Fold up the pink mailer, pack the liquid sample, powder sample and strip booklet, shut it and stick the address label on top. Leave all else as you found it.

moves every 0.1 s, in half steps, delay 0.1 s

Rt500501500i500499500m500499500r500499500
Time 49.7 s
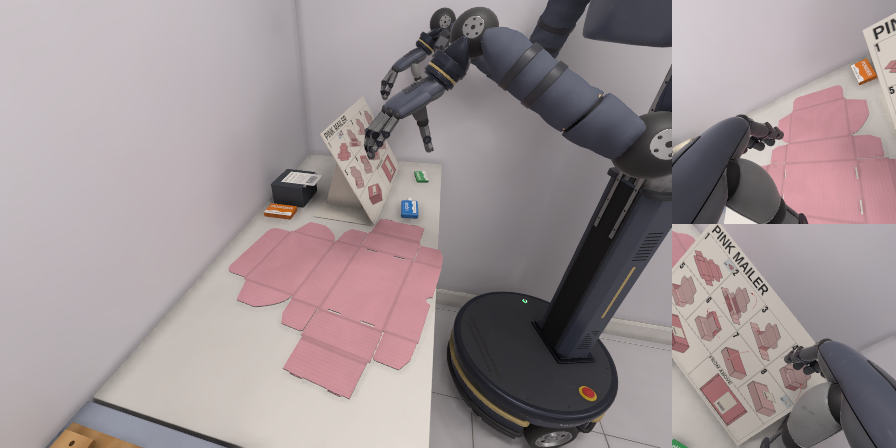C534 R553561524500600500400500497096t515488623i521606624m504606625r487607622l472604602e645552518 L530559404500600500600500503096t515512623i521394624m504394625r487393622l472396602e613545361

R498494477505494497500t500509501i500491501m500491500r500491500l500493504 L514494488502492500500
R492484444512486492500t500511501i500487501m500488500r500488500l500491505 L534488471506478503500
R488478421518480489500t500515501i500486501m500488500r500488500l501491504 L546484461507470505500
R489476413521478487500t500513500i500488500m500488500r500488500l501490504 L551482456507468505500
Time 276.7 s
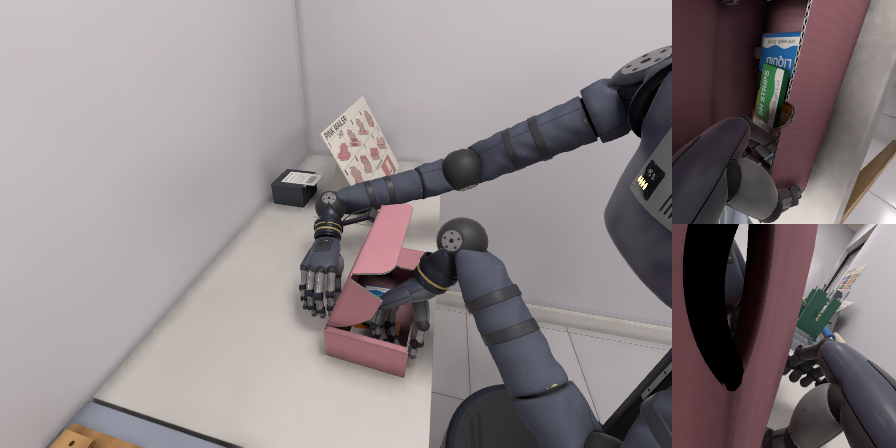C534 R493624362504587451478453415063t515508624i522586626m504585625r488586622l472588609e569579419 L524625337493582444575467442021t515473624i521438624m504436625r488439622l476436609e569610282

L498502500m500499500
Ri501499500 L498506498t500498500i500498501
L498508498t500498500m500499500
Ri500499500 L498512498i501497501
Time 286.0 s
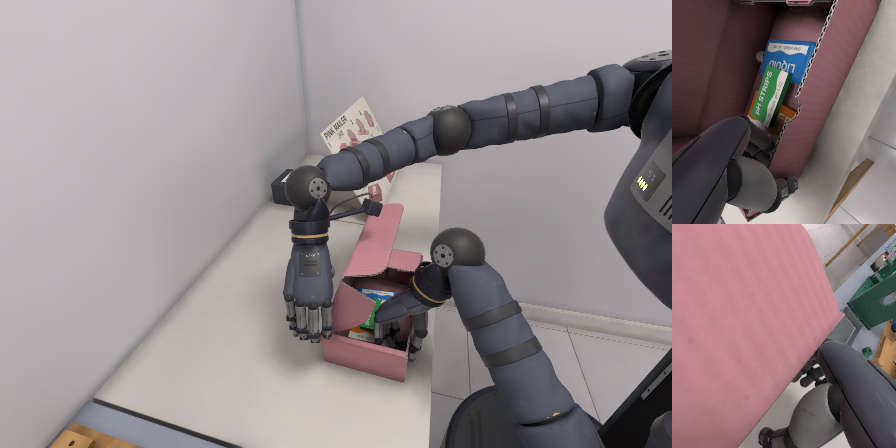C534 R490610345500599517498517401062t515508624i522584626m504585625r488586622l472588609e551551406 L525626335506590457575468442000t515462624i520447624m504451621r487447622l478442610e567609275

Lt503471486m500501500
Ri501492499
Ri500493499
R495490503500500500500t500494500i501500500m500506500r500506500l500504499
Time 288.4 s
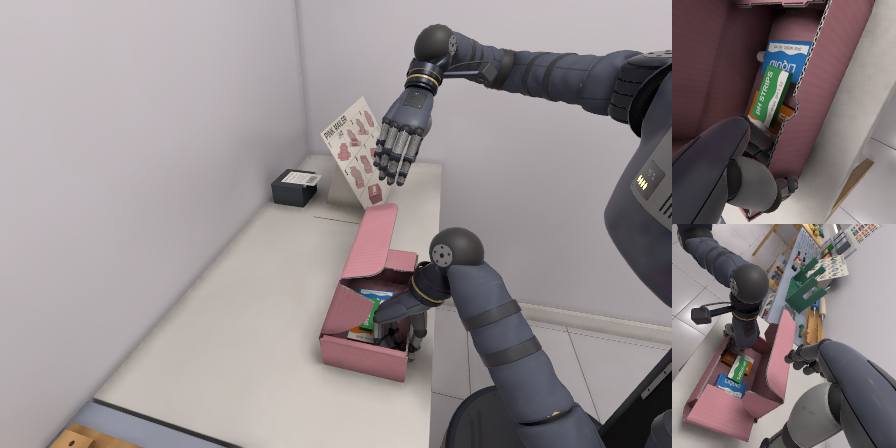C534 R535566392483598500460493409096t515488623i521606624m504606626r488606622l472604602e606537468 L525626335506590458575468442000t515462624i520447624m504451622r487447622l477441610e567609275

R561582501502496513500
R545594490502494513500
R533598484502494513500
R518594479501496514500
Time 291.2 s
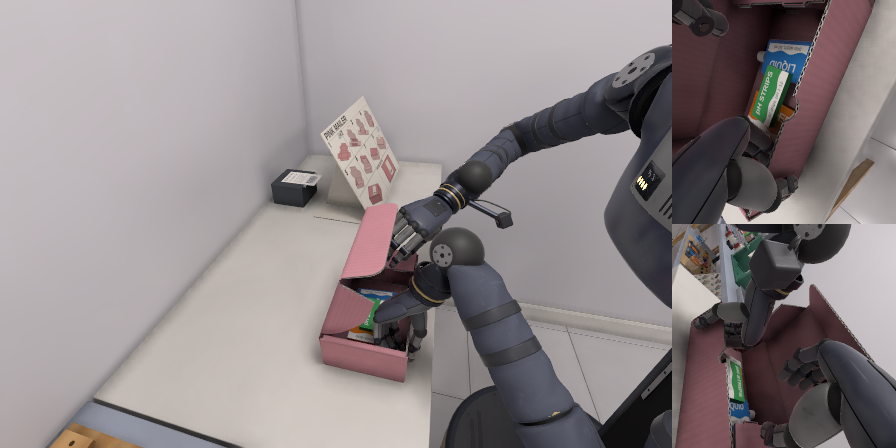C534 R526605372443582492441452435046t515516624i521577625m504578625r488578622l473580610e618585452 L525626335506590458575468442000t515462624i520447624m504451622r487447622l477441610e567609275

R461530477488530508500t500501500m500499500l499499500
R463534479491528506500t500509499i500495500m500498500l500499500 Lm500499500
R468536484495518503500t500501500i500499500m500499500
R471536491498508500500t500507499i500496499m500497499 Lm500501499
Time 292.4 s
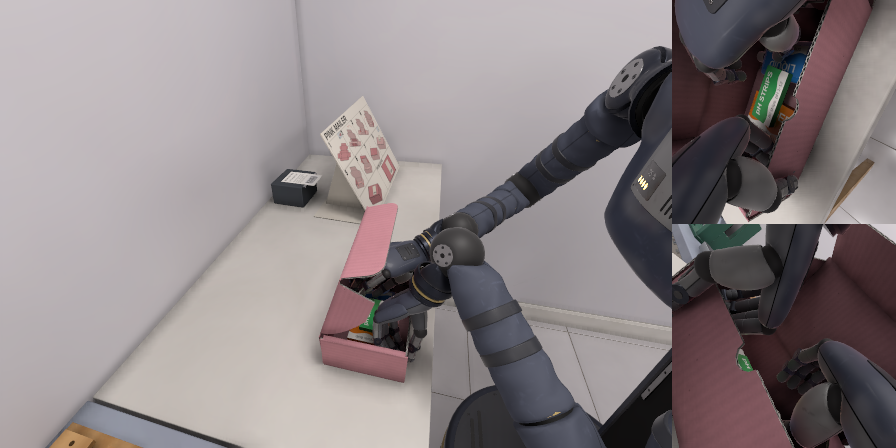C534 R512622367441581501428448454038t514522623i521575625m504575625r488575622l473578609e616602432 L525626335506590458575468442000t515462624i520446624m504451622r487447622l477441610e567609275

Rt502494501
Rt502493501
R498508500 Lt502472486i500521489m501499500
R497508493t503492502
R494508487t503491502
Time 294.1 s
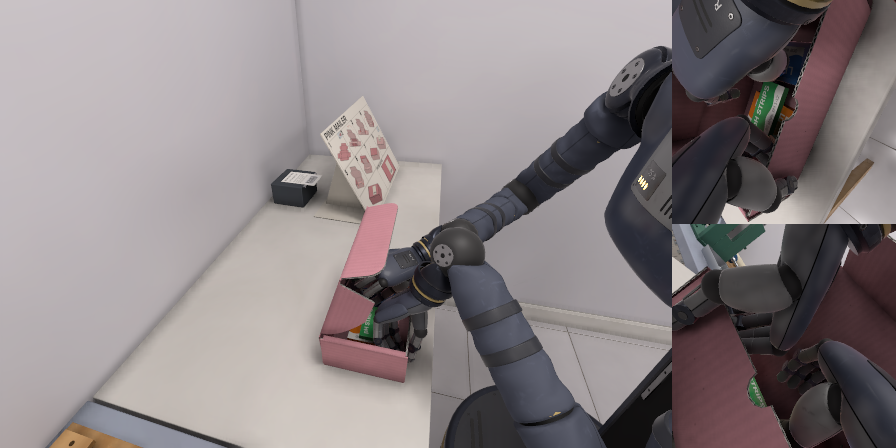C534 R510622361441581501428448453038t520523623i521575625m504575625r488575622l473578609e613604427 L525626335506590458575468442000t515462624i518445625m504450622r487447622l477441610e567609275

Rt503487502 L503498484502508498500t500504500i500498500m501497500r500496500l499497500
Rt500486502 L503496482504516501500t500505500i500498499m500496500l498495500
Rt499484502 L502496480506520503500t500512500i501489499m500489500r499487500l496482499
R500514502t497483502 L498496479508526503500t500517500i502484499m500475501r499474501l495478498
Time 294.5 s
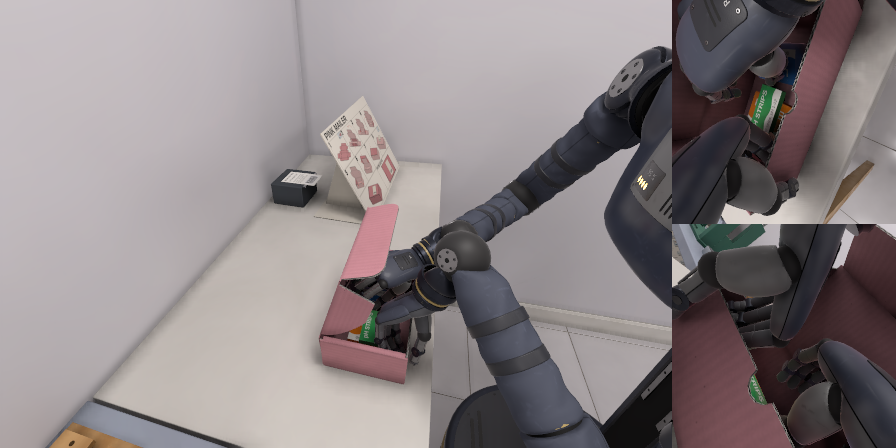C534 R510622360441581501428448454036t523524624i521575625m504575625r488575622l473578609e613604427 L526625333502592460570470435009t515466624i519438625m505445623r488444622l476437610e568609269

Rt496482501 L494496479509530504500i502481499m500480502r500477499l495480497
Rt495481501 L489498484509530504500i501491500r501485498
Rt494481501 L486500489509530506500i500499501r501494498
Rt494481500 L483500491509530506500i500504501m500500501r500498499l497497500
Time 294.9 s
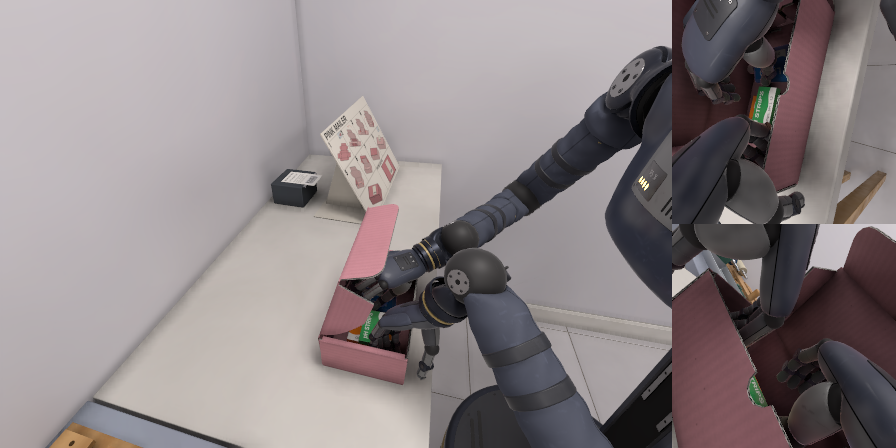C534 R510622360441581501428448454039t518521624i521575625m504575625r488575622l473578609e613604427 L524624329491594467555477420044t515481624i521420624m504424624r488419621l472414607e569606259

Rt496482500 L483500491509532504500l497499500
Rt497482500 L484500489511532504500l498500501
L484502489511532504500r499501500l501506502
L485502491509530504500m499500500r499502501l502507502
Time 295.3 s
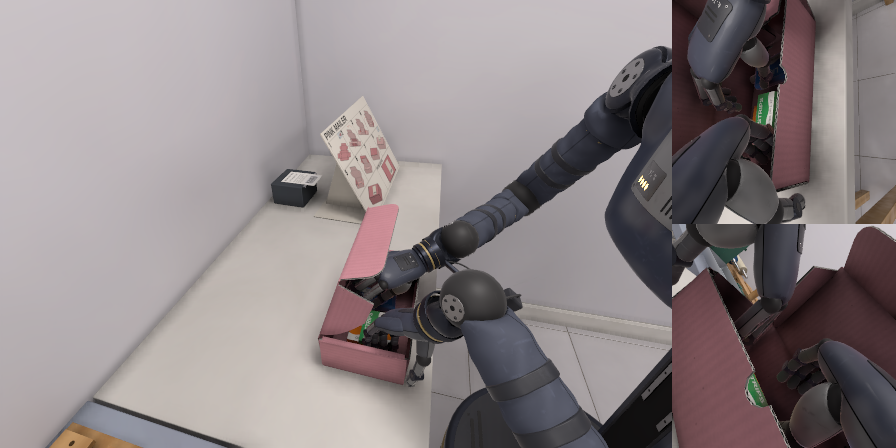C534 R510622360441581501428448454043t514518624i521575625m504575625r488575622l473578609e613604427 L521624327481595477535485408043t515482624i521424625m505424625r488417620l469413607e569602249

Rt500493500 L485500493509530506500r499503501l503507501
Rt502510500 L485500491509532506500r500505501
Rt502513500 L484502489509532504500
Rt501512499 L484502489509530504500r500504500
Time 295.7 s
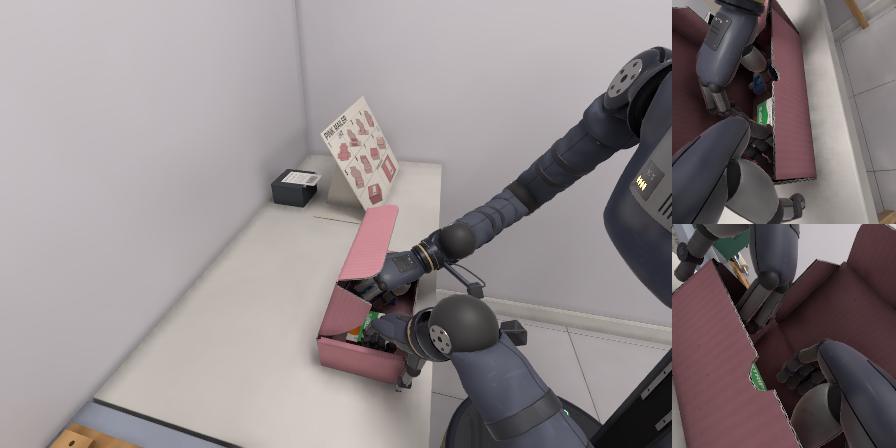C534 R510624361442581501428449454051t514510625i521575625m504575625r488575622l473578609e614604427 L518625326473596489512492401043t515482624i521424625m504423625r487421621l473421609e567597241

L485502491511530504500r500503500
L487502492511532504500
L487502492509532506500
L487502494509528506500
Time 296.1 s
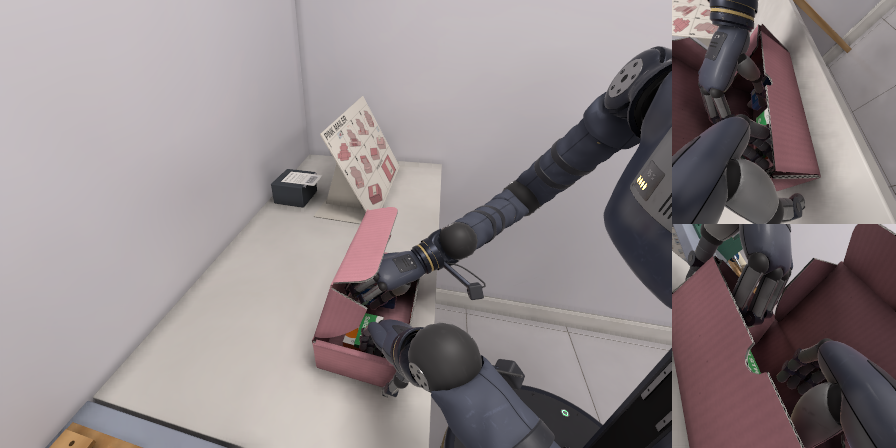C534 R510624361441581501428449454042t515519624i521575625m504575625r488575622l473578609e614604427 L515625325469595503489500401043t515482624i521424625m504423625r487424621l473421609e566592235

L487502494508526503500
L493500495506516503500r500499500
L498500498
hold
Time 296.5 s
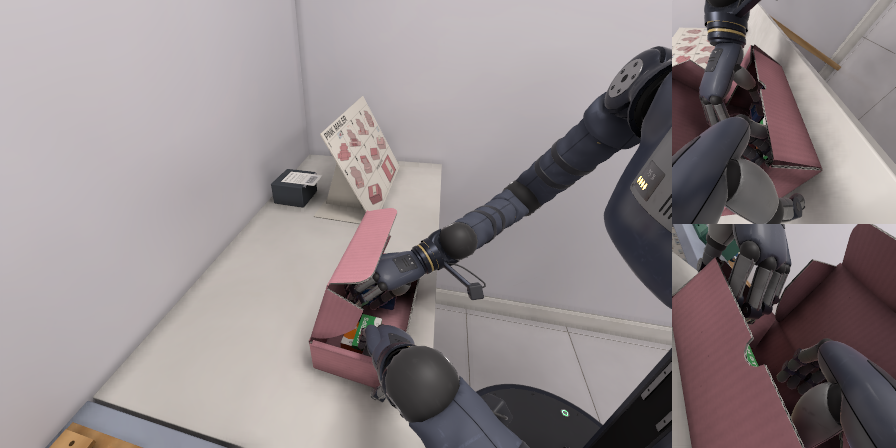C534 R510624361441581501428449454042t515519624i521575625m504575625r488575622l473578609e614604427 L512625324467594512474504404044t515482624i521423625m504423625r487424621l473421609e565590233

hold
hold
hold
R502500500 L502502500i500502500
hold
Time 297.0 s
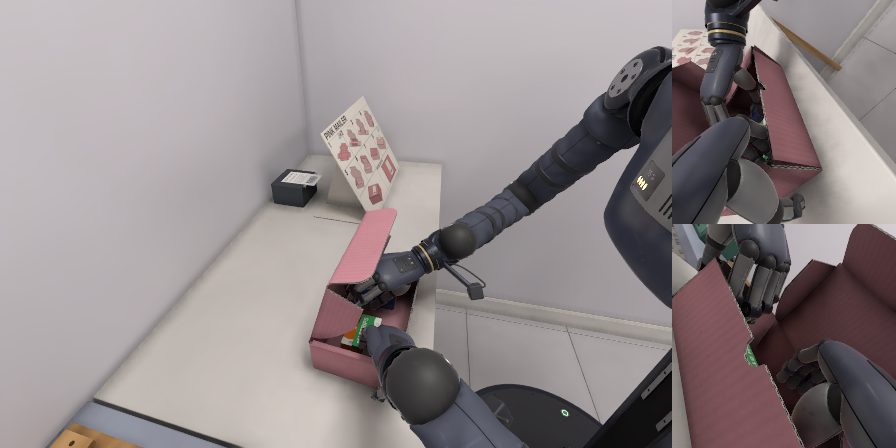C534 R510624361441581501428449454042t515519624i521575625m504575625r488575622l473578609e614604427 L512625324467594512474504403044t515482624i521423625m504423625r487424621l473421609e565590233

hold
L500502500
hold
L500502500500502500500t500497501i500501500m500504500r500504500l500505500
L500500500500512498500t500496501i500501500m500505500r500505500l500506500
Rt500499501 L500500500502522498500i501500500m500505500r500505500l500506500
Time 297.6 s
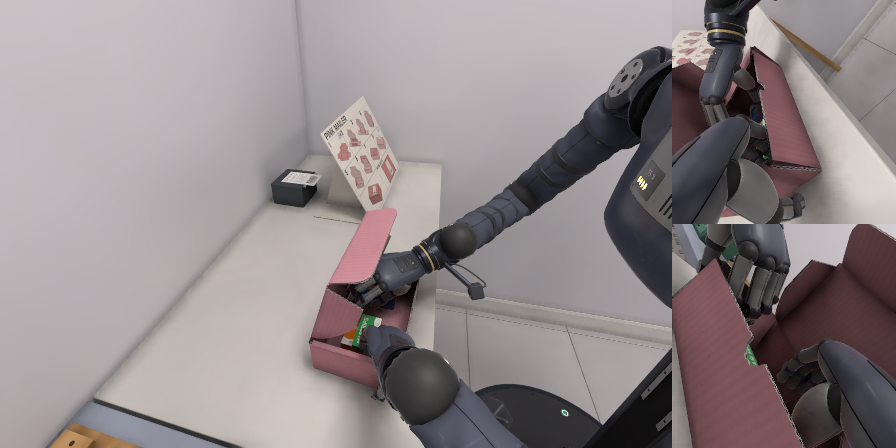C534 R510624361441581501428448454042t515519624i521575625m504575625r488575622l473578609e614604427 L513625325469594514471504404040t515480625i521424625m504426626r487427621l473425609e564590233

L498500502502516500500t500495500i500499500m500499500r500505500l500505500
L495500505t500495500r500505500l500505500
L495502505500502500500t500495500r500505500l500505500
L493502503t500495500r500505500l500505500
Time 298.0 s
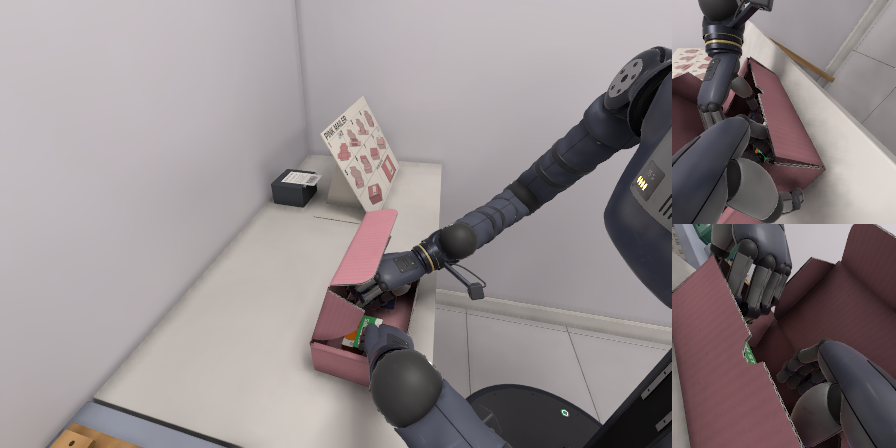C534 R510624361441581501428449454042t515518625i521575625m504575625r488575622l473578609e614604427 L512625325470594517464505407035t515474625i521423625m504425626r487432621l473431609e562590234

L493502503t500495500r500499500l500505500
L494502501t500497500l500504500
L494502497t500488496i500506499m501504499r500497500l500494500
L497502495t502477492i500513498m501507498
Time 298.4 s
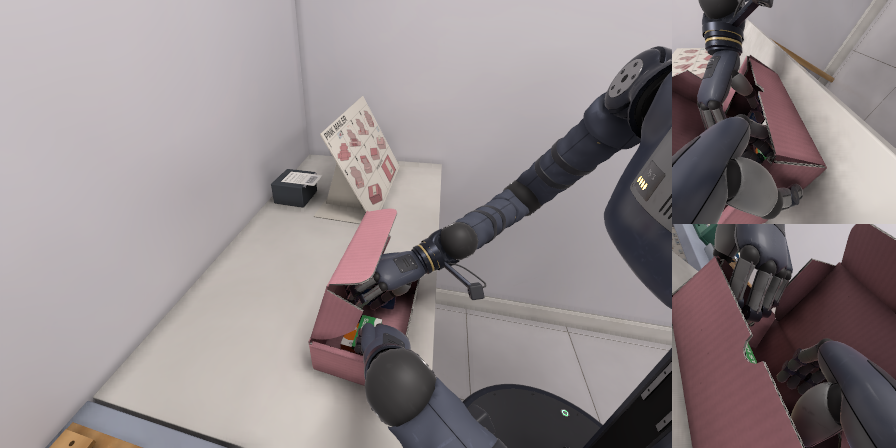C534 R510624361441581501428449454042t515518625i521575625m504575625r488575622l473578609e614604427 L511626325470594517463505407030t516470625i521424625m504426625r487431622l473435609e561590235

L497502495t503470487i500517496m500509497r500502499
L497500495t502478490i499514497
L497498493t501488495i499513497m500506499r501504499l500502500
L499498494i499514497m500507499
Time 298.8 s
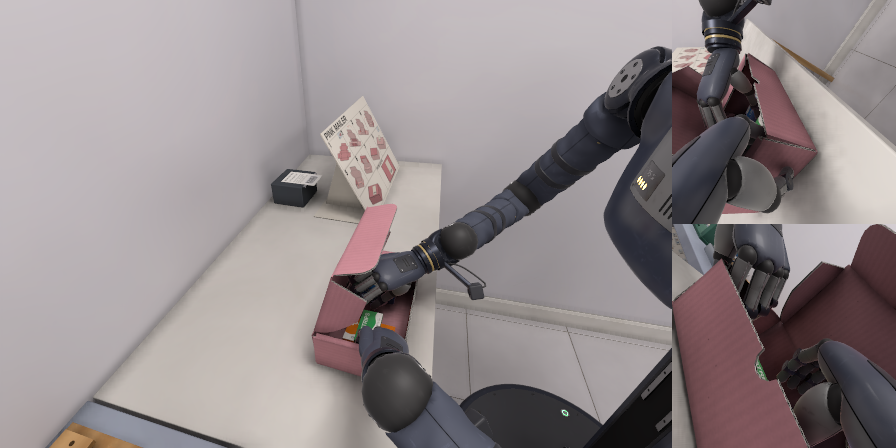C534 R510624361441581501428449454042t515518625i521575625m504575625r488575622l473578609e614604427 L510626324470594517463505407004t516453619i521434624m504433623r487432621l473429609e561589234

L499498496i500514496m501507499l500504500
L498496498t501486494i500514495m500507498r500502500l500504500
hold
Lm500507498
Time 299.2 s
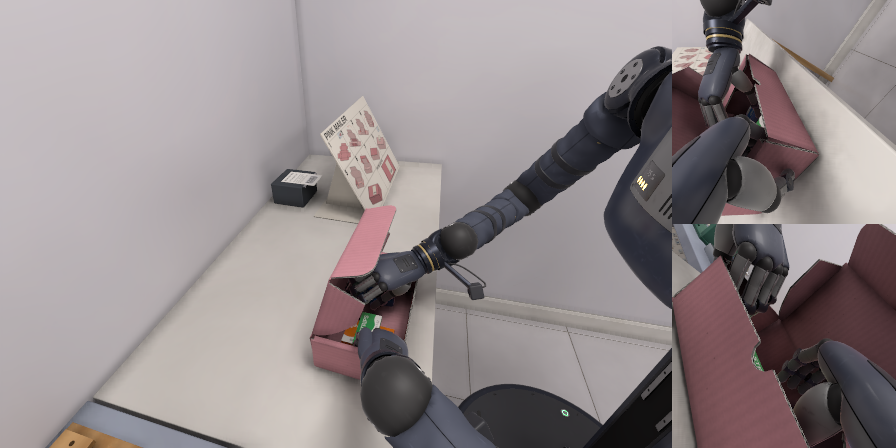C534 R510624361441581501428449454042t515518625i521575625m504575625r488575622l473578609e614604427 L510626324470594517463505407004t516454620i521436624m504435624r488434621l473433609e561589233

L502498500r500502499l500501500
hold
Lm501507497
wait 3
L498498500
L498496500t501486494m500508497l500501500
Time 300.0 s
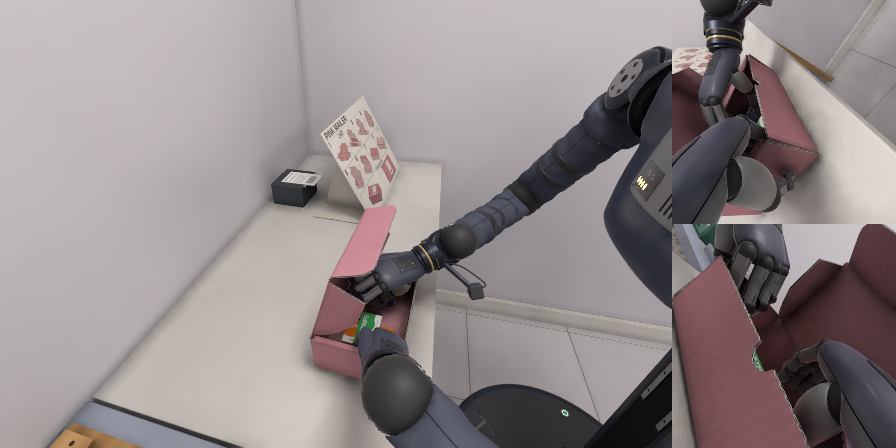C534 R510624361441581501428449454042t515518625i521575625m504575625r488575622l473578609e614604427 L510625324470594517463505407004t516454620i521436624m505436624r488435621l473434609e561589233

hold
hold
hold
L500504500499500496500t501491497i500511497m500507497l500501500
L498508502497500491500t500494499i500509498m500506498r500501500
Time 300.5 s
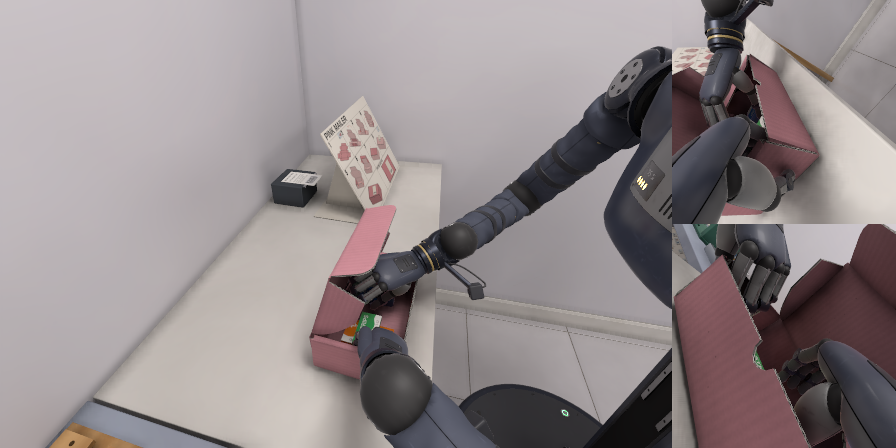C534 R510624361441581501428449454042t515518625i521575625m504575625r488575622l473578609e614604427 L510625324470594517463505407004t516455621i521436624m504436624r488435621l473434609e561589234

L496510501498498489500t500496499i500507498m500505498r499500500
L496512501496498489500i499506498r500500501
L498514502496500489500i499505499
L498518502496500491500t500495498i500504499
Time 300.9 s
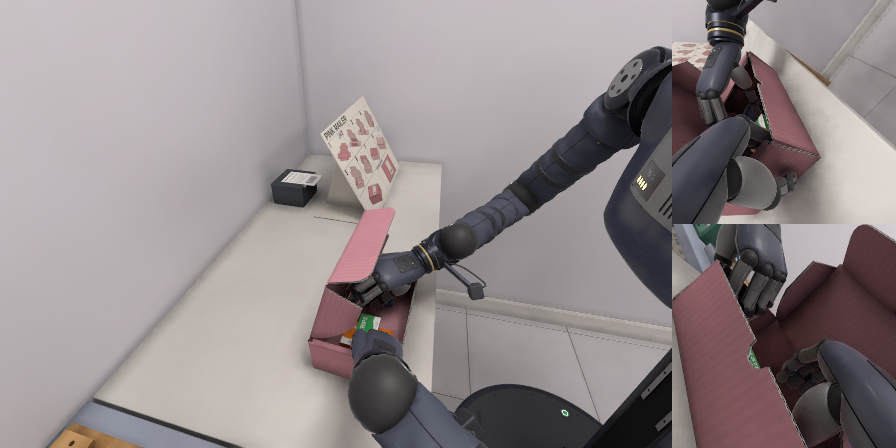C534 R510624361441581501428448454042t515518625i521575625m504575625r488575622l473578609e614604427 L509627324477596514464505407005t516457622i521437624m504437623r488435621l473435609e558589237

L498516500497500493500m500503499r500501500
Li500503499
Lt501495499
Li500502500m500502500r500501500
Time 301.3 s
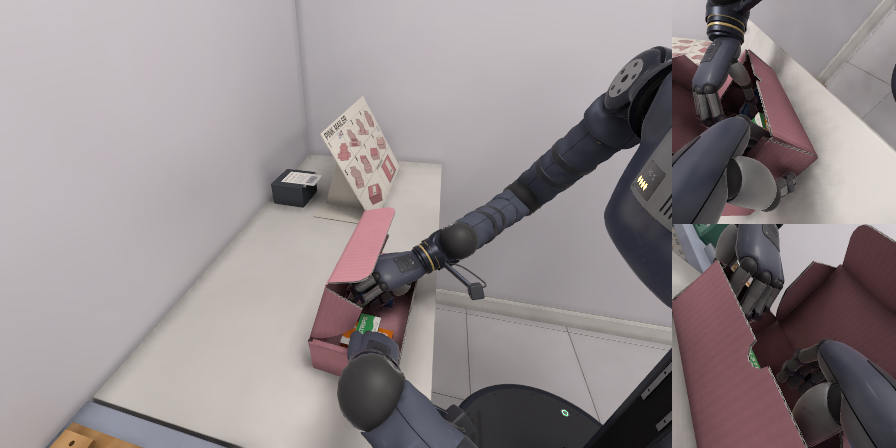C534 R510624361441581501428448454042t515518625i521575625m504575625r488575622l473578609e614604427 L509628324481597513464506407006t515458623i521437624m504437623r488436621l473435609e558590237

Lt501492497i500504499m500503499
Lt503482492i500509497m500506498r500503499l500501500
L500506500498500500500t503478490i499512496m501508497
L502508500493500503500r500503499
L502512502489500504500i499512496l500501500
L502514502485500503500
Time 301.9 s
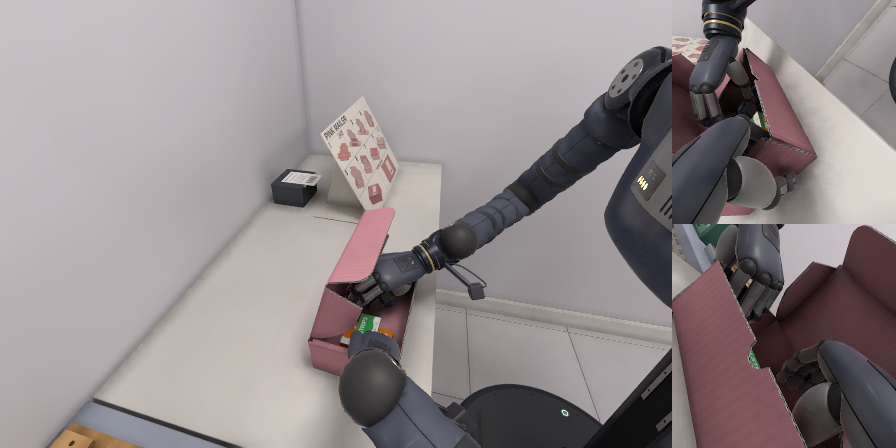C534 R510624361441581501428448454042t515518625i521575625m504575625r488575622l473578609e614604427 L509629324479597510464502407004t515457622i521438624m505438623r488437621l473436609e557589238

L502518502483500505500
L502522502483500505500l500501500
L502524502483500505500
L500528500483500503500t504475487m500505499
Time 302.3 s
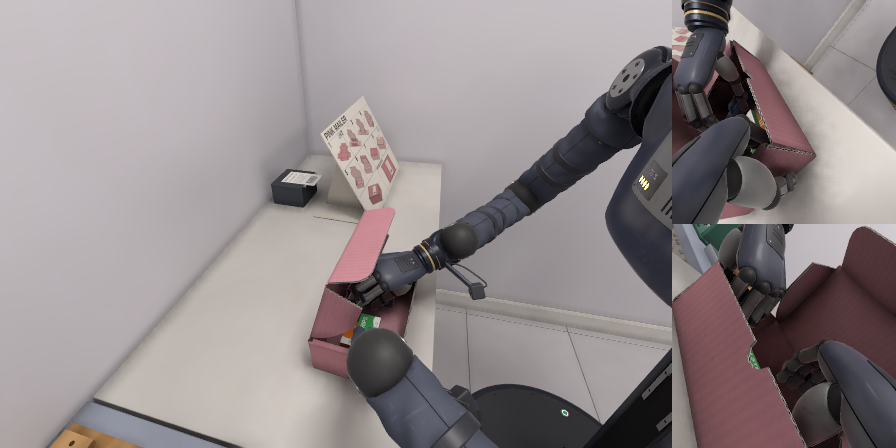C534 R510624361441581501428448454042t515518625i521575625m504575625r488575622l473578609e614604427 L509629324475597499465490407004t515457623i520439624m505439623r488438620l473437609e554589240

L500532500483500503500
L500534500483500503500
L500536498484500501500
L498536498488500500500
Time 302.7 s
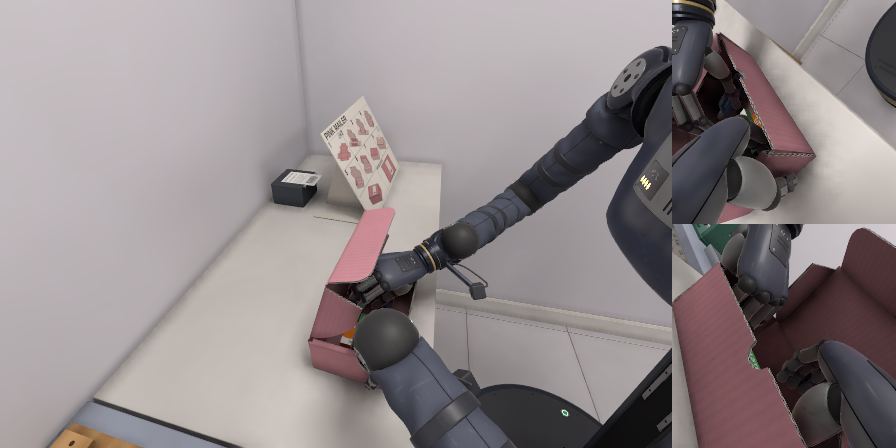C534 R511623361441581501428448454042t515518625i521575625m504575625r488575622l473578609e614604427 L509629325471595490465480408004t515459623i520440623m505440622r488439620l473437609e552589243

L499536496
hold
hold
L499532494t502486494i500504499m500501500
L499530496t500499500i500500501m500501500
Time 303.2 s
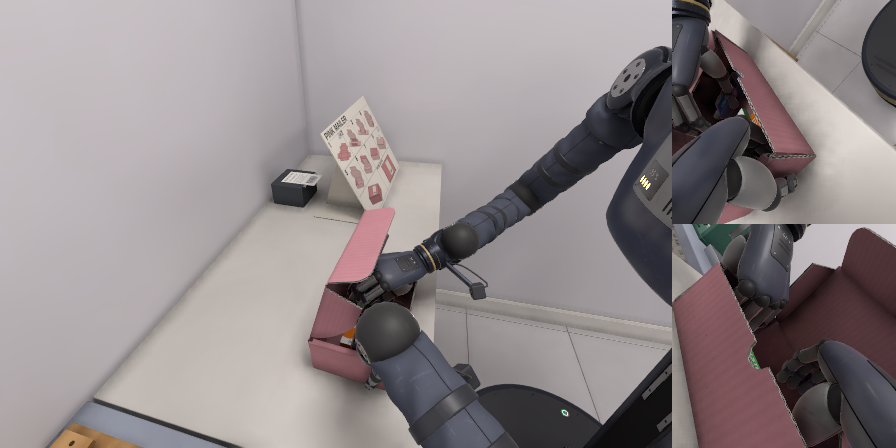C534 R511624361441581501428448454042t515518625i521575625m504575625r488575622l473578609e614604427 L509629325471595489465479409004t515460623i520441622m505441622r488439620l473437609e552589243

L498522498t500501500i500498500m500498500r500498500l500498500
L499512496t500501499i500496501m500496500r500497500l500497500
L499504496502500498500t500501499i500493502m500495500r500495500l500495500
L498496498511500496500t500511500i500486504m500491501r500492501l500491500
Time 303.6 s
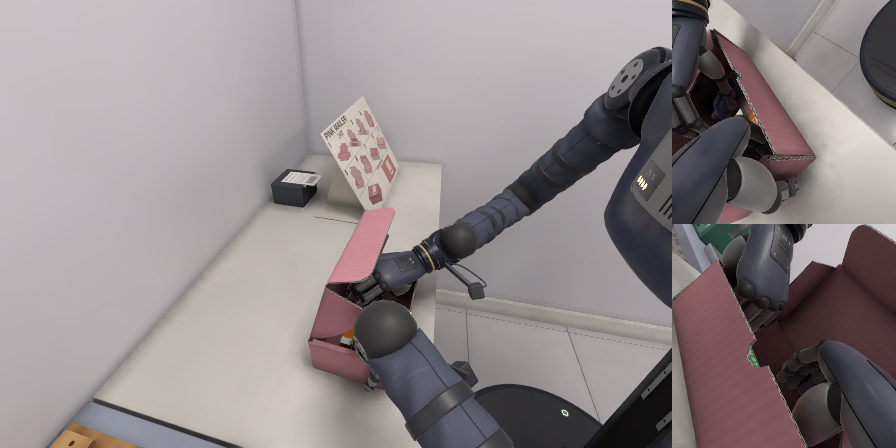C534 R510624361441581501428448454042t515518625i521575625m504575625r488575622l473578609e614604427 L509630325472595489465479409009t515464623i520441621m505437622r488436620l473434609e552589243

L498494498518500493500t500518500i501478504m500490502r500491501l500490500
L499498496522500492500t500514500i502477503m500491502l499493500
L499500496526500490500t500507501i502480502
L499500494524500492500t500501501i502486501m499498501r500498500
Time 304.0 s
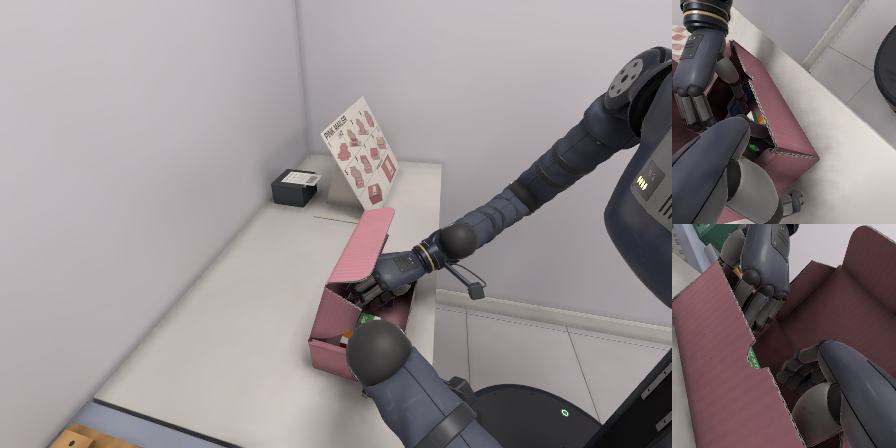C534 R510624361441581501428448454042t515518625i521575625m504575625r488575622l473578609e614604427 L509628325478598505464496407043t515479624i521416625m505426624r488428621l473425609e555589240

L499498496515500495500i500500501m499499501
Li499509500
Li499510500
Li500509499m500501500
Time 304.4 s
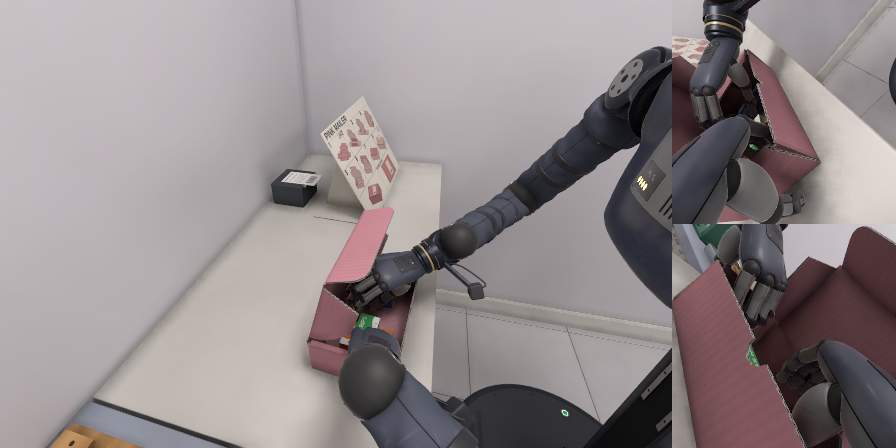C534 R510624361441581501428448454042t515518625i521575625m504575625r488575622l473578609e614604427 L509628325481597511464504407042t515479625i521419626m504424626r488426621l472425609e557589238

Li500507500m500502500
hold
Li500504500
L500502500
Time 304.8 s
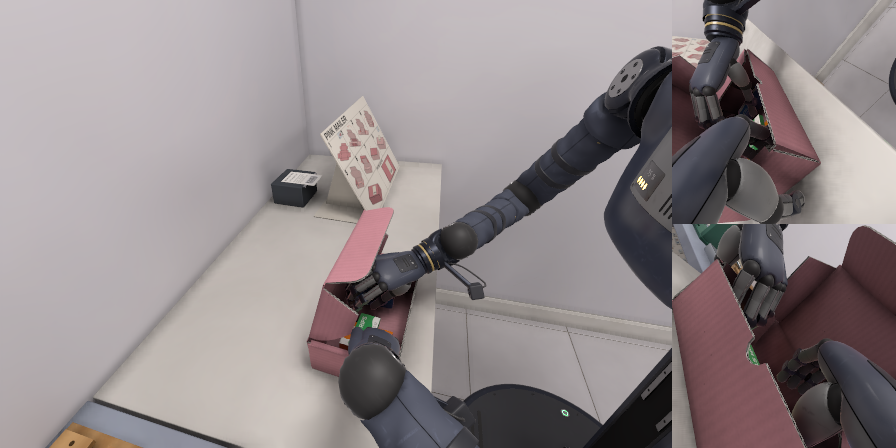C534 R510624361441581501428449454042t515518625i521575625m504575625r488575622l473578609e614604427 L509628325481597511464504407039t515479625i521425626m504426626r488426621l472425609e557589238

Li500503500
hold
hold
Li500502499
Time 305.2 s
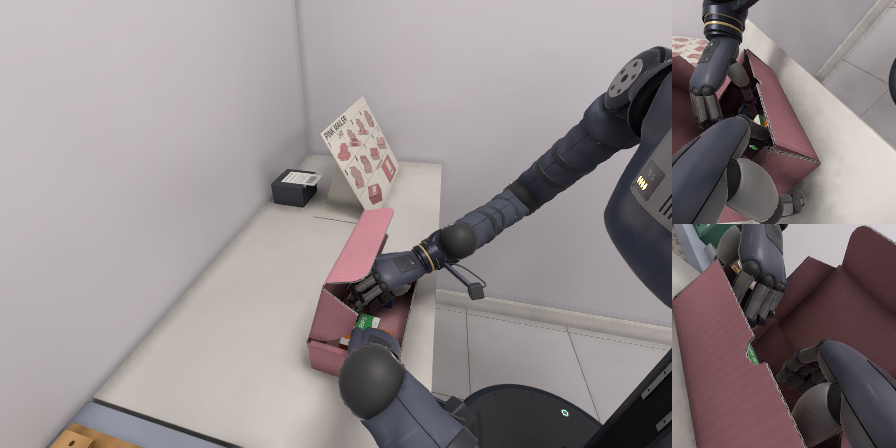C534 R510624361441581501428449454042t515518625i521575625m504575625r488575622l473578609e614604427 L509628325481597511464503407038t515479625i521427626m504426626r488426621l472425609e557589238

L500502498507500497500t500494500m500506500r500504500l500505500
L498502498519498493500
L494502497528498491500i500499500m500506500r500504500l500505500
L491500496530500489500t500495499m500500499r500504500l500505500
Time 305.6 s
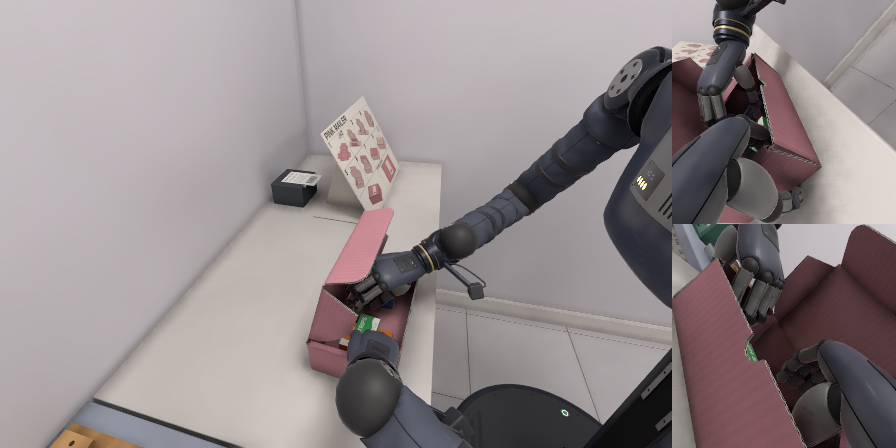C534 R510624361441581501428448454042t515518625i521575625m504575625r488575622l473578609e614604427 L509628325485596523465516408029t515474625i521428625m504431626r488430621l472429609e560591237

L488498498527500487500t500495499r500504500l500505500
L486498499519502483500t500496500r500504500l500505500
L487498502509504483500t500495499i500502500m500503500r500501500l500501500
L489498502501504484500t501489497i500506499m501505499r500501500
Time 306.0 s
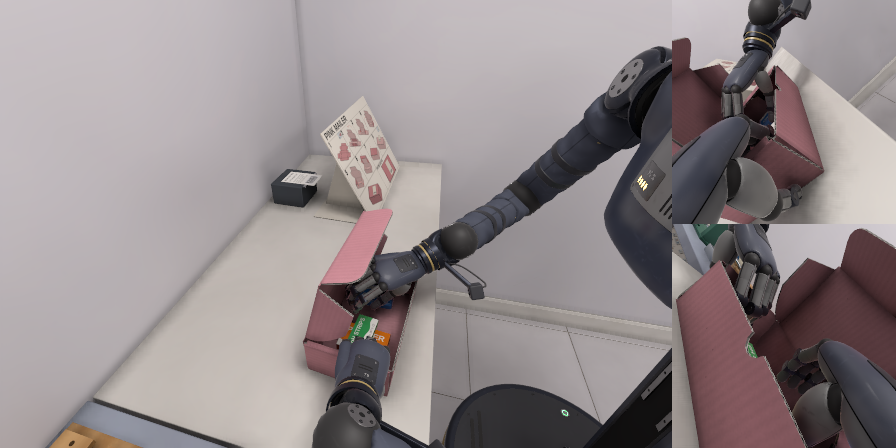C534 R510624361441581501428449454042t515518625i521575625m504575625r488575622l473578609e614604427 L507628325496593537467534412028t515472625i521427625m504430625r488433621l473433609e559592240

L493498503495506485500t501484495i499508499m501506499r500502500l500499500
L496496501490506488500
L498496502487504492500t501489496i500505499m500505499l500502500
L498498500487502494500t500493498i500504499m500506499r500503499
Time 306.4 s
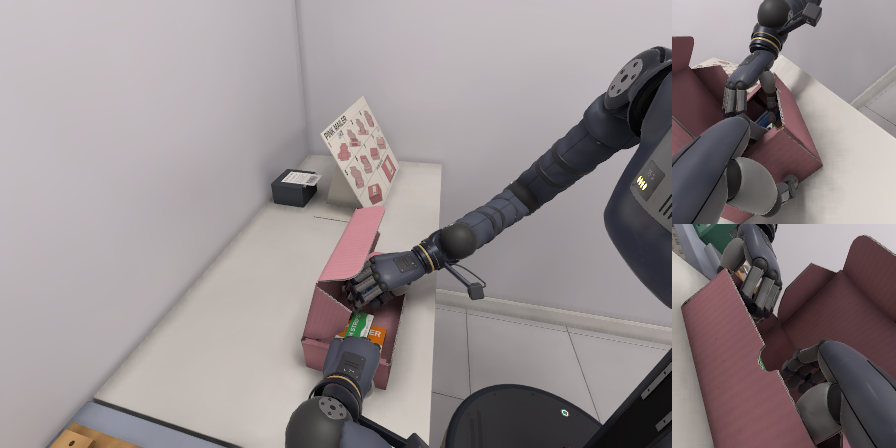C534 R510624361441581501428449454042t515518625i521575625m504575625r488575622l473578609e614604427 L506628325506595531466531411011t516461621i520435624m504435624r488435622l473432609e554591243

L498498500489502496500l500503499
L498498500490500500500i500503500m500504499l499503499
Rt500500499 L500500500491500503500t501495499m500504499l499502500
L502500500493500503500t501494499i500503500
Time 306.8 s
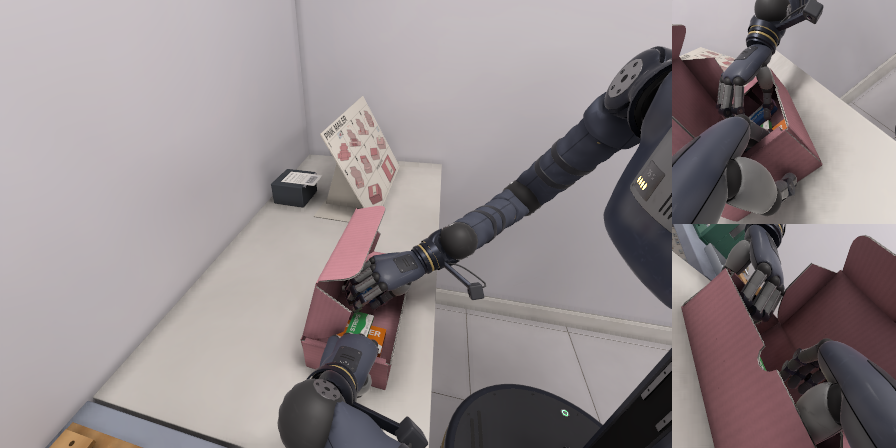C534 R510624361441581501428449454042t515518625i521575625m504575625r488575622l473578609e614604427 L506628325507597523466524409006t516459621i521438624m504438624r488437621l473435609e552590244

Li500503499m500505498l500501500
Lt500493498i500504499l500502500
Lt500492498i500504499m500506499l500501500
hold
Rt500500501 Lt501492497i500504499m500506498
Re492494509 Lt501491497i500505499m500507498
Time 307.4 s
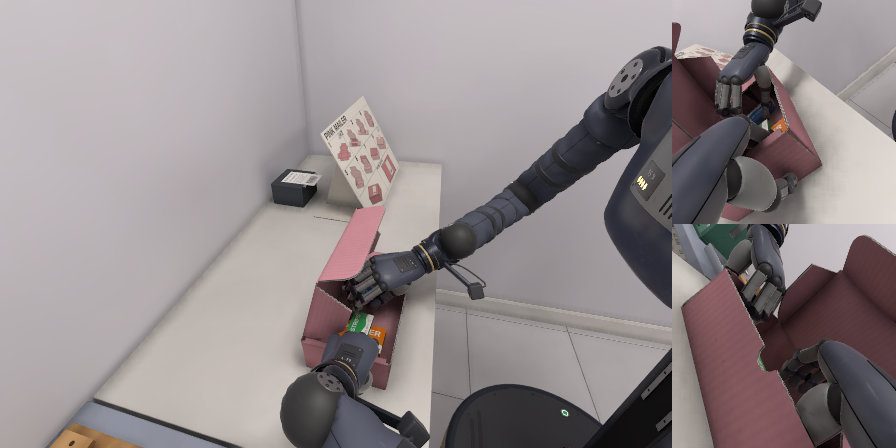C534 R510624361442581501428449454042t515518624i521575625m504575625r488575622l473578609e614604427 L506627325506597522465523409005t516459623i521438624m504439625r488437621l472436609e551589244

Re477480526
Re465468536
R500500500e461464538
Re459462535 Lt501490496i500506498m501507497
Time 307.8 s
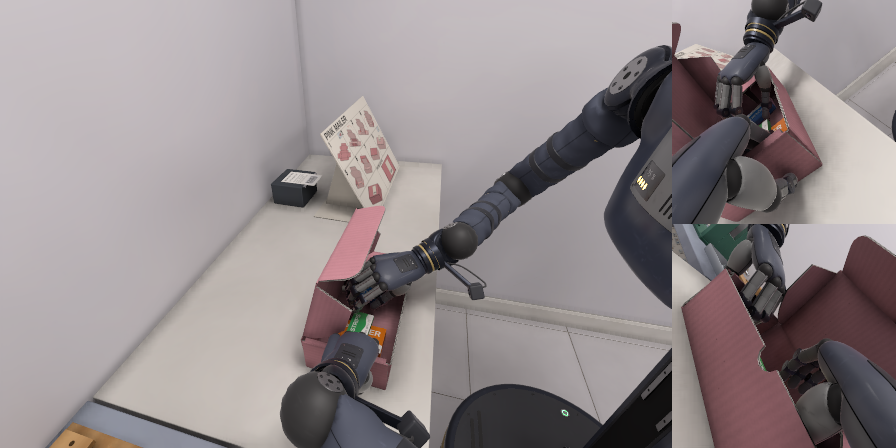C534 R510624361441581501428448454042t515518625i521575625m504575625r488575622l473578609e607598434 L506627325506597522465523409005t516459623i521439624m504440626r488437621l472436609e551589244

Re458458533
R500498500t500500499e458458529
R500482498e466464520
R499458496e473472513
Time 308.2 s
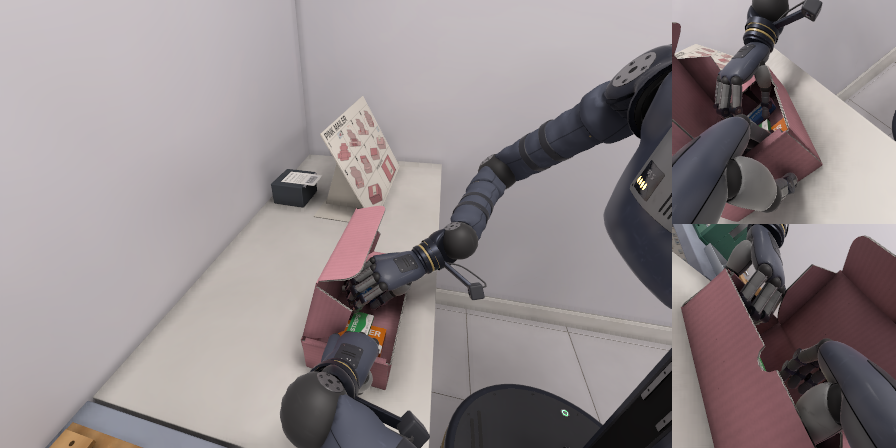C534 R510622361441581501428448454042t515519624i521575625m504575625r488575622l473578609e599590440 L506627325506597522465523409005t516459623i521439624m505440625r488437621l472436609e551589244

R504436491500502500500e476478508
R513426482e475484502
R528434466494510499500e482508478
R539454450490522498500e487536449
